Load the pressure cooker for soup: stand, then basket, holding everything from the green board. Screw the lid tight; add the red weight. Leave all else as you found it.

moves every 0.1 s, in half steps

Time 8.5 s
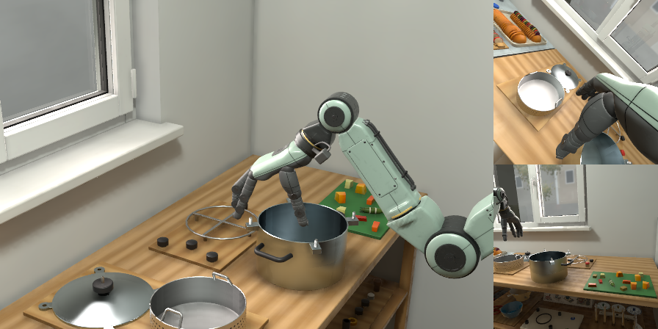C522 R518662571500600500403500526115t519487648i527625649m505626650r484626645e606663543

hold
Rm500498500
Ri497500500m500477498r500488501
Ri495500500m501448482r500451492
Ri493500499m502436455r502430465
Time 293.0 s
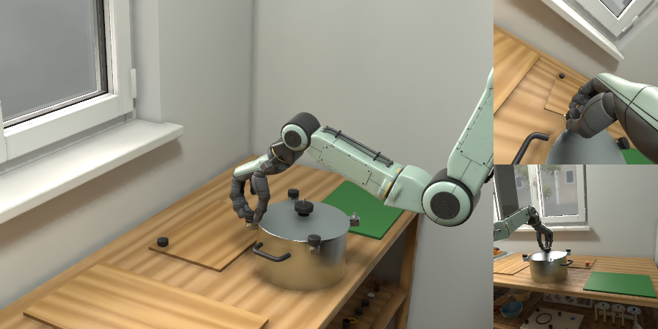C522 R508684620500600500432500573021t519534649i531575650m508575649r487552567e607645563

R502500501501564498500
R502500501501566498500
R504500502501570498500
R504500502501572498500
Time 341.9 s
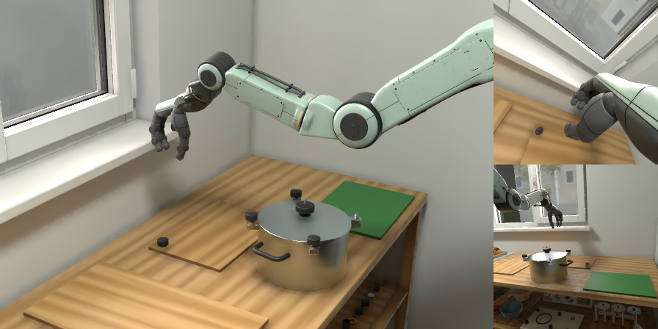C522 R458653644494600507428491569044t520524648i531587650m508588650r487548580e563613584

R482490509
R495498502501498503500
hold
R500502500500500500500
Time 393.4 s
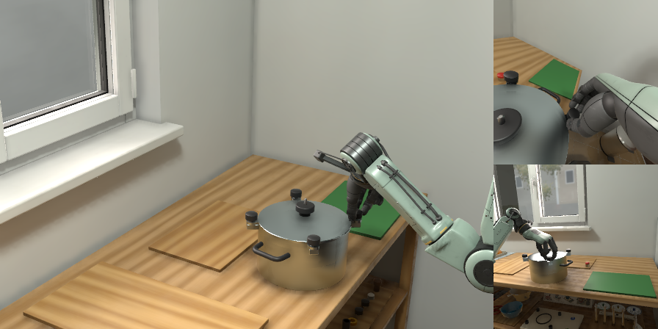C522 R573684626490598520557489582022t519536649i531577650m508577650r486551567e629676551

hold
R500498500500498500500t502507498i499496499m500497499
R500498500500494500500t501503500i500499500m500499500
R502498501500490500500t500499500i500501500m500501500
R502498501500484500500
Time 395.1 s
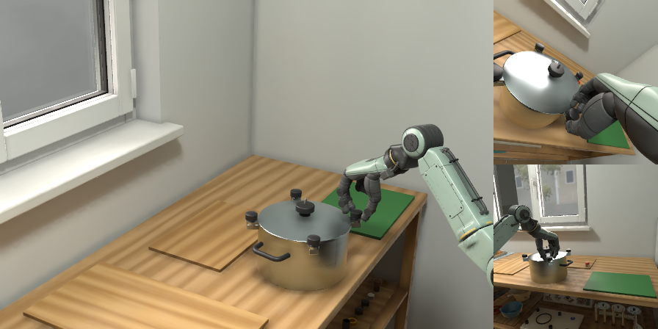C522 R573684626495599510427489568032t519531649i531582650m508582650r487549578e638676540

R501500498509434491500
R503500499510432494500
R503500499511430496500
R502500501510430498500
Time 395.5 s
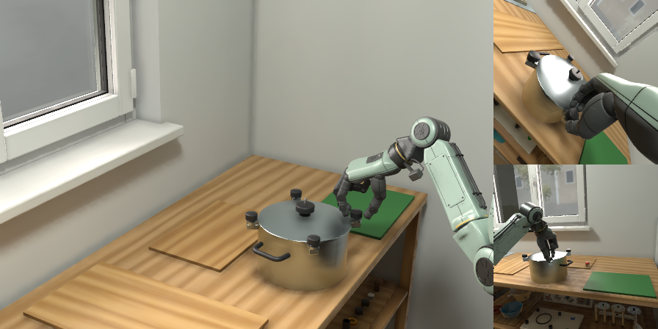C522 R573684626493598516403490522032t519531649i531582650m508582650r487548579e634676548

R502502501507430499500
R504502502505430498500
R504500502504438500500
R502500501502464501500
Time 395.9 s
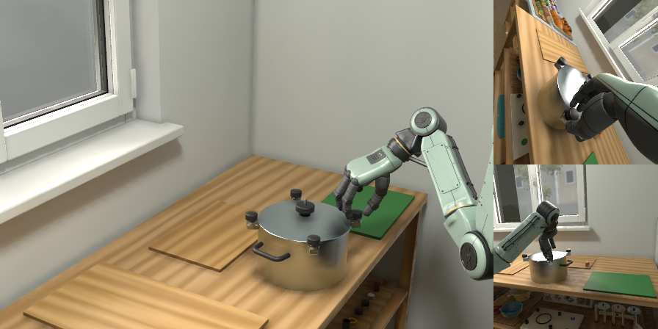C522 R573684626484597516405490470032t519531649i531582650m508582650r487548579e630675561

R500500500
hold
hold
hold
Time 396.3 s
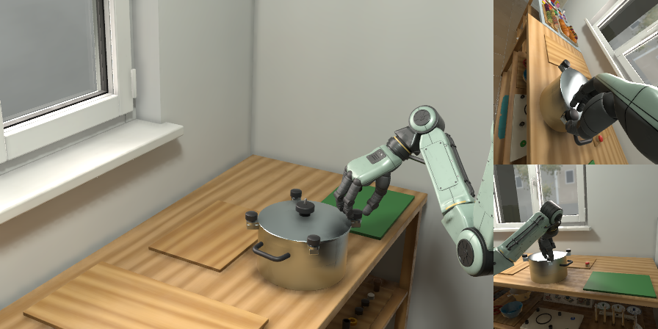C522 R573684626483597515407489466032t519531649i531582650m508582650r487548579e629675562

hold
R500502500
hold
hold
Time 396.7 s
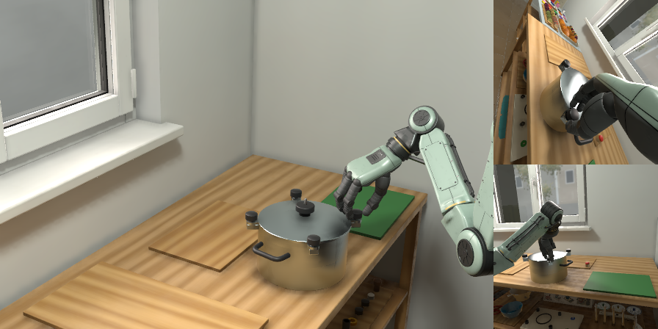C522 R573684626484597515407490466032t519531649i531582650m508582650r487548579e629675562

R499500502500502500500t500501500i500498500
R499500502498506499500t500504500i500495500m500496500
R498500499498508499500t500505500i500494500m500495500
R499500497500510500500t500505500i500494500m500495500
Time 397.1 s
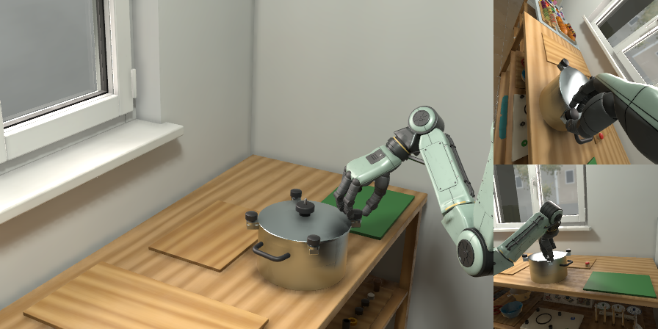C522 R573684626485598515405490470026t519534649i531578650m508579650r487548579e629675562

R499500497500518500500t500499500i500499500m500495500
R498500499498530499500t500502499i500497499m500499499
R498500499494550499500t501507499i500496499m500498499r500500499
R500500500491568500500t502512497i499495498m500497498r500500496
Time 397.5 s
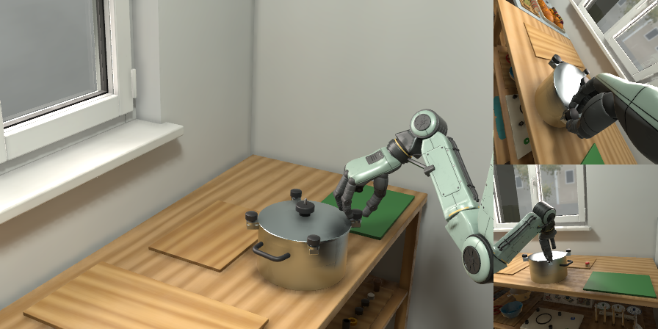C522 R573684626489598516401490494024t518534649i531576650m508577650r487548579e631676555

R498500499490574502500m500496498
R498500499492574503500t502511497i499494498m500494498r500500496
R499498502491570504500r500500497
R499498502490566506500r500500497
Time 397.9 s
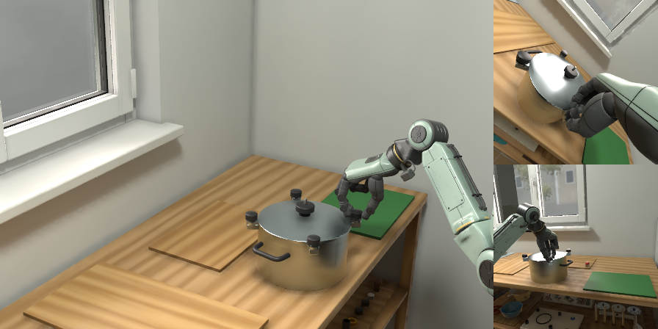C522 R573685626496599512413490548022t519536648i531576650m508577649r487548574e635676544

R500500500491566509500t503510498r500501497
R500500500493564510500
R500498500493562510500r500501497
R501500498495562511500
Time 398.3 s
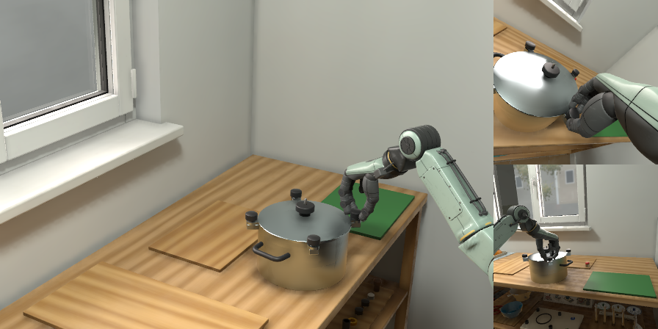C522 R573684626493599508446490584022t519535649i531576650m508577649r487549571e640675540

R501500498496562512500r500501497
R501500498496562512500
R501500498496562512500
R499500497499564511500r500502499
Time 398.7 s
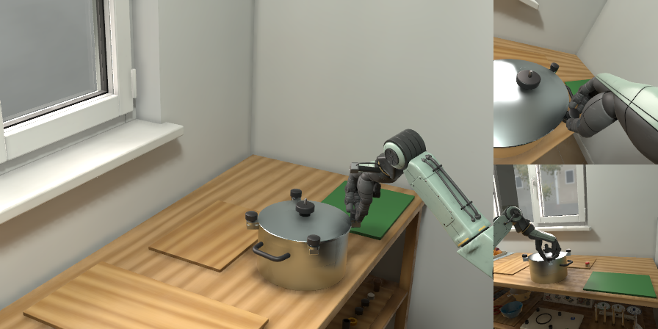C522 R573685626488599509492490599022t520536649i531576650m508577649r487550568e641675541

R499500497502568510500
R499500497502572510500
R497498496503574508500
R496498498502560505500
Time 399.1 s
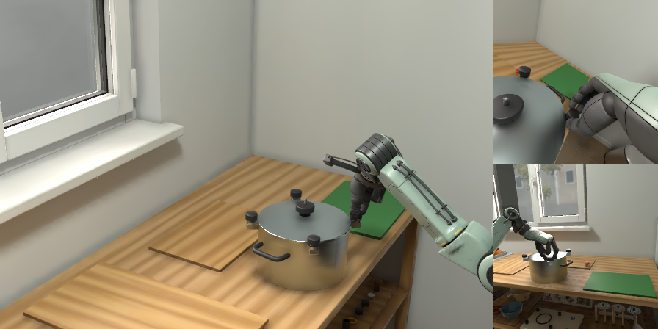C522 R573685626488598518545489589022t520535649i531576650m508576649r487552567e634676549

R498498499499530502500
R498498499498508499500
hold
hold
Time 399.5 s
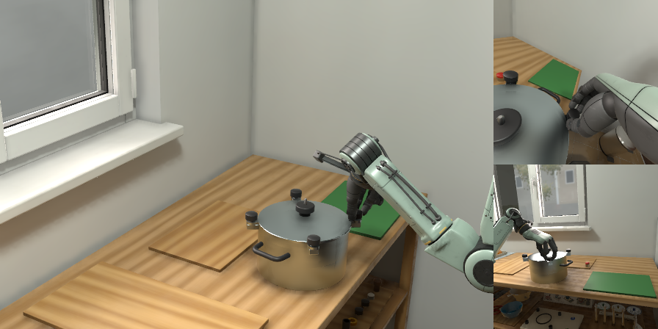C522 R573685626491598520557489581022t519536649i531576650m508576649r487552567e629676551

R500498500500496500500t501506499i499496499m500498500
R501498498500494500500t500501500i500499500m500499500
R501498498500490500500t500499500i500501500m500501500
R500500500500484500500
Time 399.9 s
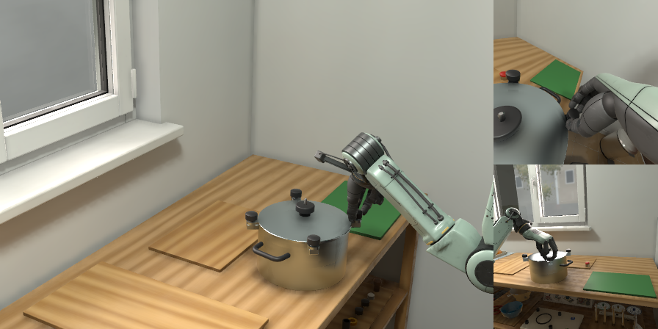C522 R573684626490598519553489584024t519534649i532577651m508577650r487552567e630676550

R502500501498466499500t500499500i500501500m500501500
R502500501497446496500t500499500m500501500
R502500501499436493500t500496500i500503500m500504500
R501500503500432491500m500504500
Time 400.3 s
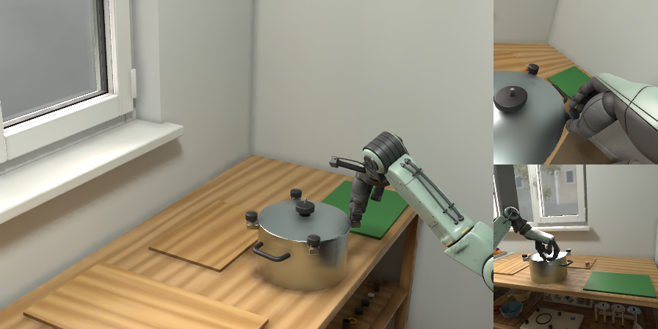C522 R573684626487598513519490598028t519532649i532579651m508579650r487552567e638676545

R501500503500432491500t500498500r500499501
R499500502501434489500i499501500m500500501r500498506
R500500500504436488500m500499500r500497508
R500500500505438489500r500497508
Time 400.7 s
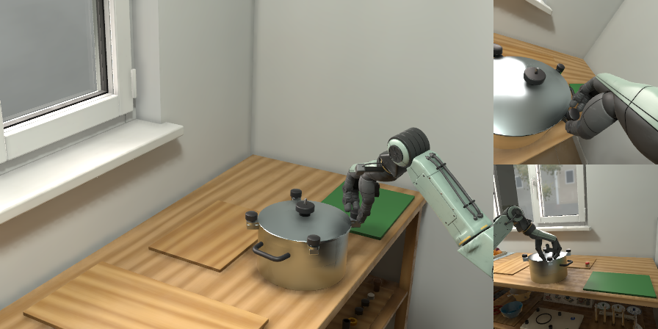C522 R573684626491599508468490594032t519530649i531581650m508582650r487550573e641675540

R500500500505440489500r500499506
R500500500507438490500r500500504
R500500500507436490500
R500500500509436491500
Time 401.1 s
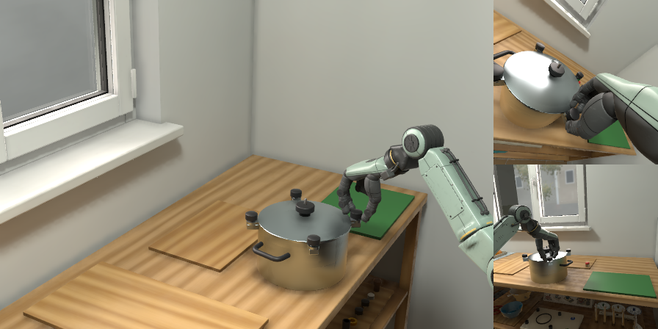C522 R573684626495599510427490568032t519530649i531581650m508581650r487549579e638676540

R500500500511434492500r500500501
R503500499512430495500
R503500499511430496500
R502500501508430497500
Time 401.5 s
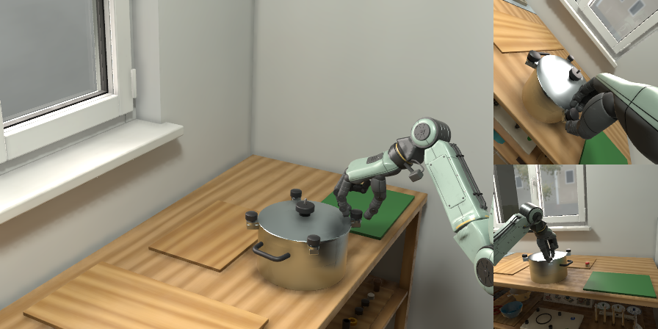C522 R573684626493598516403489522032t519530649i531581650m508581650r487549580e634676547

R502502501508430497500
R504502502507430499500
R504500502504438500500
R502500501500464500500
